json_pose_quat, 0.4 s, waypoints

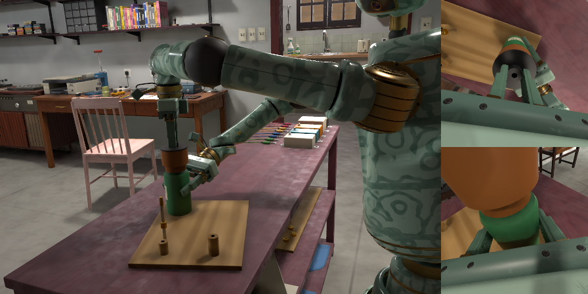R 618 195 85, 19 92 -34, 98 -20 -1, 69. L 618 189 215, 0 1 -100, 50 -87 -1, 23. Base. Camera -24 963 476, 52 -81 -27, -85 -52 -5
{"right": {"position": [0.618, 0.195, 0.085], "rotation": [0.366, -0.637, -0.514, -0.443], "gripper": 0.069}, "left": {"position": [0.618, 0.189, 0.215], "rotation": [0.004, -0.966, -0.258, -0.003], "gripper": 0.023}, "base": [0.000, 0.000, 0.000]}

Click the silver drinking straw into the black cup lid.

{"right": {"position": [0.619, 0.195, 0.084], "rotation": [0.366, -0.637, -0.512, -0.445], "gripper": 0.064}, "left": {"position": [0.618, 0.189, 0.214], "rotation": [0.004, -0.966, -0.257, -0.005], "gripper": 0.040}}
